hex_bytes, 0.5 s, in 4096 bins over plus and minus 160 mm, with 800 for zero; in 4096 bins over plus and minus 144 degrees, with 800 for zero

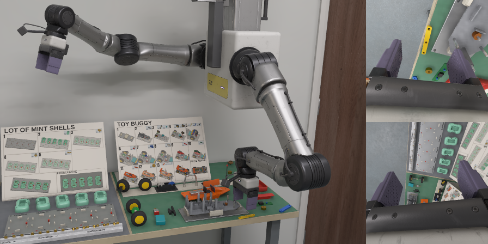R -445 163 1299, -24 95 -19, -61 0 80, 94. L 242 646 1333, 0 100 0, -41 0 91, 76. Base. Camera 1496, 1 25 97, 100 -2 0

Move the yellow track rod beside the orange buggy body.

80080080080080080000087E8058208008008039AB800800800
